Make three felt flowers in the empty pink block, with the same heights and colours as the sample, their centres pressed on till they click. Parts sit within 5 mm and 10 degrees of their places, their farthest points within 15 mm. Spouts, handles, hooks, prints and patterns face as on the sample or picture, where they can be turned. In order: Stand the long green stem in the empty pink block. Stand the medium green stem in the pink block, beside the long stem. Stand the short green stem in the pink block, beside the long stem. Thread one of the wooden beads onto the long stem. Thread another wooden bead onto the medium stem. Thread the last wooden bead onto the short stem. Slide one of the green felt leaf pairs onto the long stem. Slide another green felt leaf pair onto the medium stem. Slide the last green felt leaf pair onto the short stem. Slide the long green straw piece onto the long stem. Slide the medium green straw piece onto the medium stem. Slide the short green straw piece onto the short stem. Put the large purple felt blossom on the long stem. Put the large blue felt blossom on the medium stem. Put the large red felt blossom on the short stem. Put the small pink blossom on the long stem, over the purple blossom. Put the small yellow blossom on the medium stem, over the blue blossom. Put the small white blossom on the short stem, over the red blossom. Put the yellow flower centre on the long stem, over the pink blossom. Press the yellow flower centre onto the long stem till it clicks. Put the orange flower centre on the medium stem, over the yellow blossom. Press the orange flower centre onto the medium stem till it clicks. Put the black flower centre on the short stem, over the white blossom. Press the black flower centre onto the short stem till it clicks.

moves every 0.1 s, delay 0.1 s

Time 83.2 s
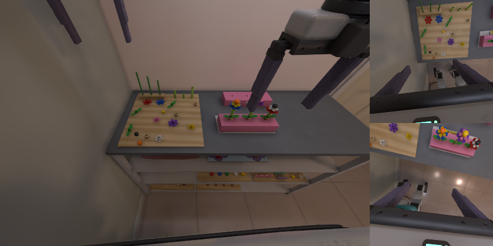C549 R556553309500600500600500507128e615492262 L443532354500600500600500507128e432492285 E496549

hold
B500500498
B500500492
B500500484
B500500475
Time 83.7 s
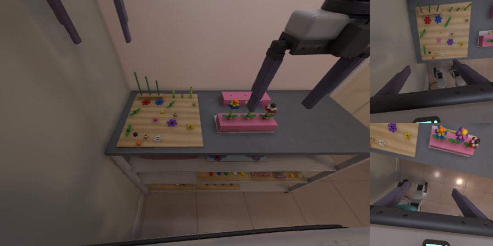C549 R557553309500600500600500506128e615492263 L443532354500600500600500507128e432492284 E496549

R501500500 L501500500 B500500467
B500500460
L501500500 B500500453
B500500447
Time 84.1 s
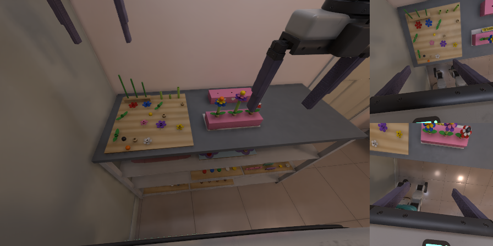C549 R557553309500600500600500507128e614492264 L443532354500600500600500507128e431492284 E496549

R501500499 L501500501 B500500441
L501500501 B500500435
L501500500 B500500430
B500500426
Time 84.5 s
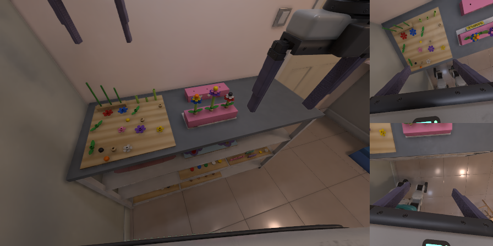C549 R557553308500600500600500507128e614492265 L444532354500600500600500507128e431493283 E496549

B500500423
B500500420
L501499500 B500500419
B500500418
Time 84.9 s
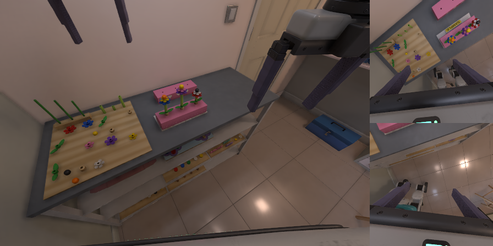C549 R557553308500600500600500507128e614492265 L444532354500600500600500507128e431493283 E496549

B500500418
B500500418
B500500420
B500500422
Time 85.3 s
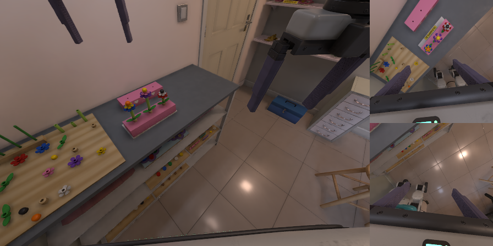C549 R557553308500600500600500507128e614492265 L444532354500600500600500507128e431493283 E496549

B500500426
B500500430
L499500500 B500500434
B500500439
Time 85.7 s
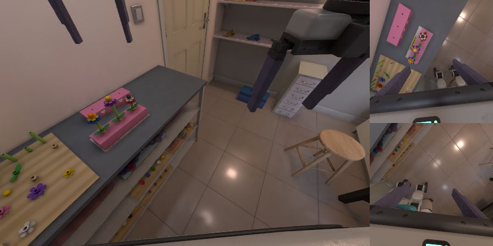C549 R557553308500600500600500507128e614492265 L444532354500600500600500507128e431493284 E496549

B500500445
B500500452
L499500500 B500500459
B500500466
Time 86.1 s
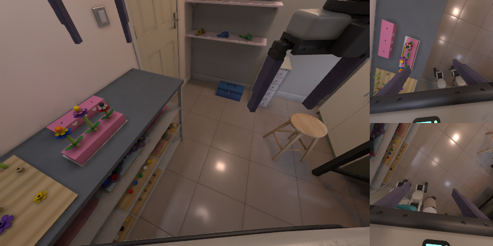C549 R557553308500600500600500507128e615492263 L444532354500600500600500507128e432493284 E496549

R499500500 B500500474
B500500482
R499500501 L498500500 B500500490
R499500501 B502500497
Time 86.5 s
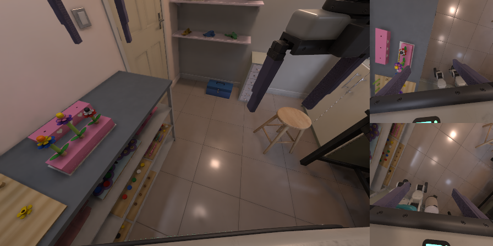C549 R557553308500600500600500507128e615492262 L443532354500600500600500507128e432492285 E496549

B509500501
B521500501
B533500500
B543500500
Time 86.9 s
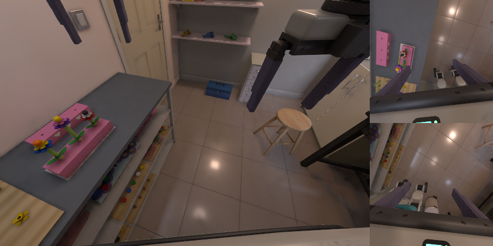C549 R556553309500600500600500507128e615492261 L443532354500600501600500507128e432492284 E496549

B551500500
B558500500
B562500500
B565500500
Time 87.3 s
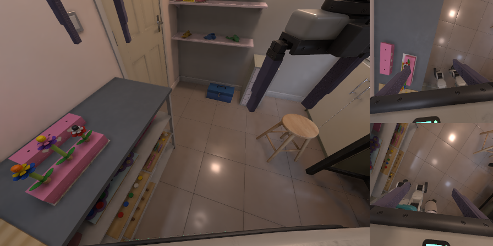C549 R556553309500600500600500507128e615492259 L443532354500600500600500507128e432492282 E496549

B566500500
B564500500
B560500500
B554500500
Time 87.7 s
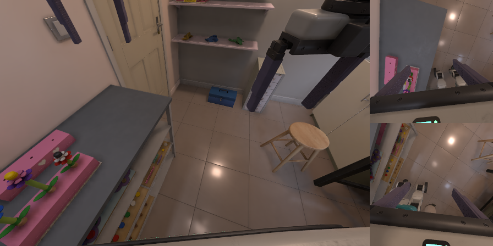C549 R556554309500600500600500507128e615491258 L443532354500600500600500507128e432492281 E496549

B547500500
B538500500
B527500500
B516500500
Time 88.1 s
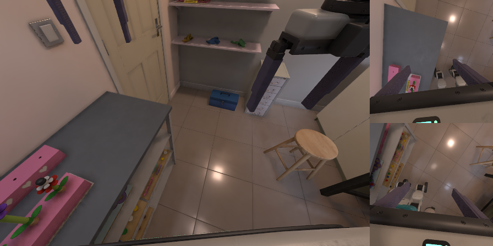C549 R556554309500600500600500507128e615491260 L443532354500600500600500507128e432492283 E496549

B505500501
B500500508
B499500519
L499500500 B500500531
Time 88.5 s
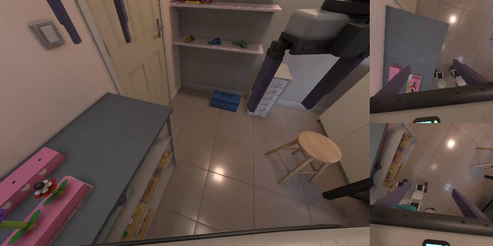C549 R556553309500600500600500507128e615492262 L443532354500600500600500507128e433492286 E496549

B500500543
R499500500 B501500553
L499499499 B501500561
R499500501 B500500567
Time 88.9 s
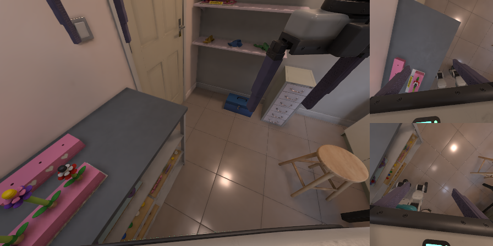C549 R556553309500600500600500507128e616492259 L443532354500600500600500507128e434492286 E496549

R499500501 L499501500 B500500573
L499500499 B500500576
B500500577
B500500576
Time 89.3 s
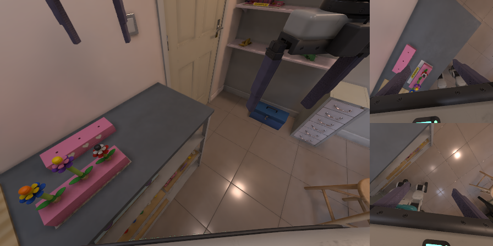C549 R556553309500600500600500507128e616491259 L443532354500600500600500507128e434492287 E496549

B500500573
B500500568
B500500561
B500500553
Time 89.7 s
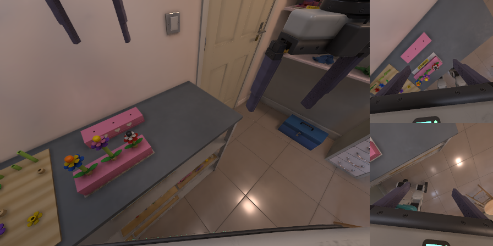C549 R556553309500600500600500507128e616491260 L443532354500600500600500507128e433492286 E496549

L501500500 B500500543
B500500532
B500500521
R501500499 L502500500
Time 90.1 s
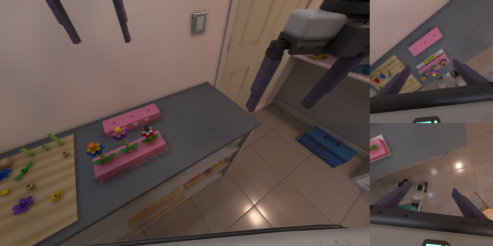C549 R556553309500600500600500507128e615491261 L443532354500600500600500507128e432492285 E496549

R502500499
L502500500
hold
R499500500
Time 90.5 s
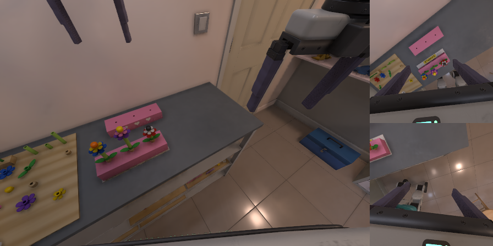C549 R557553309500600500600500507128e615492262 L443532354500600500600500507128e432492285 E496549

hold
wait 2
E506499
E527496
E558490
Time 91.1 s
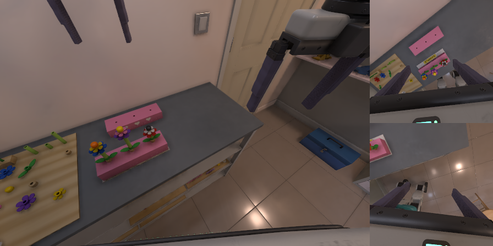C549 R557553308500600500600500506128e615491261 L444532354500600500600500506128e432492285 E496549

E592485
E619480
E634478
E634478
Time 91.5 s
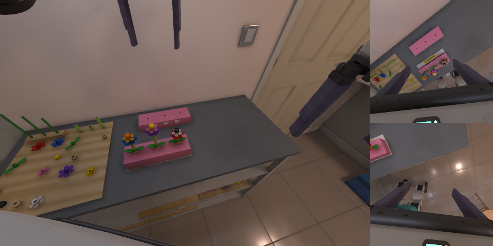C546 R579555285500600500596500473128e619493222 L487533365500600500596500474128e454493304 E515546

E619480
E592485
E556491
hold
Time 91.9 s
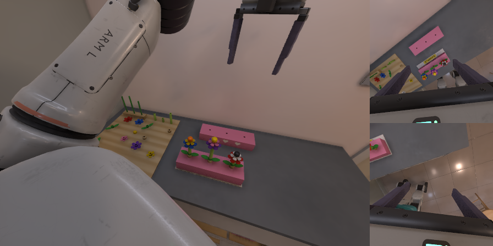C541 R596556237500600500570500428128e598494162 L557535352500600500570500428128e497495316 E546541

hold
hold
hold
hold
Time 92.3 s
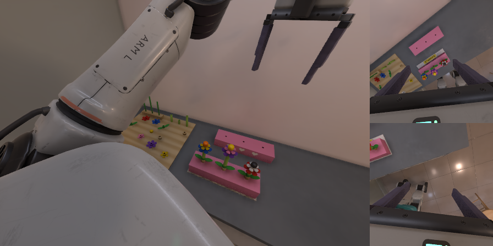C540 R596557227500600500562500422128e592495153 L569535346500600500563500422128e506495316 E551540

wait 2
L499501501
L496502505499500500500
L492503510
L487506516498499500500
L483507521497499500500e486508518
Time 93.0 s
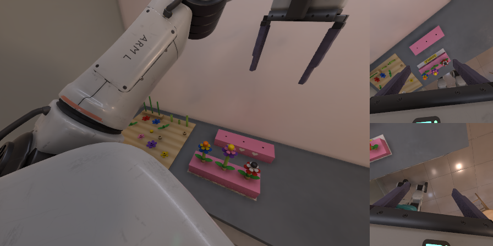C540 R596557227500600500562500422128e592495153 L567536348500600499563499422128e504495318 E551540

L479509525497499500500e482511523
L474511529498498499500e477509527
L470510533498498498500e472511527
L466510536498498497500e470514527
